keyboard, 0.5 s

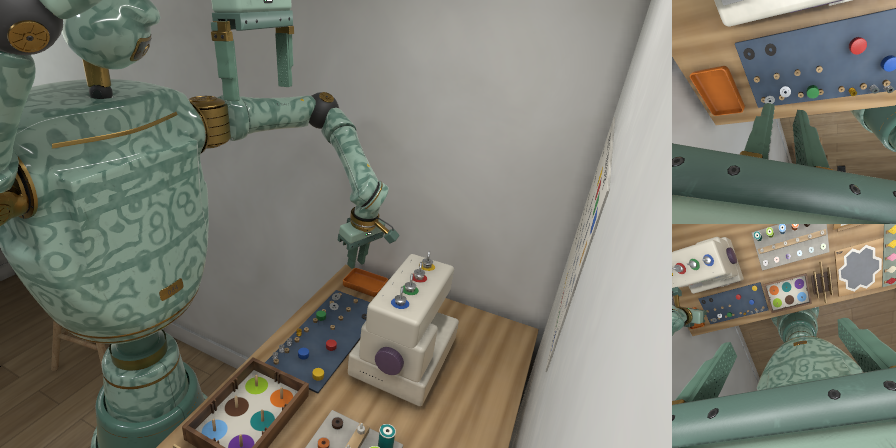R -101 135 669, 5 100 -3, -50 0 -87, 110. L 80 641 1020, -7 99 15, -80 3 -59, 22. Base. Camera 847, 2 46 89, 100 -4 0

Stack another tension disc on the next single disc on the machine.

L> a34 f98 w35 i3 e10 j3
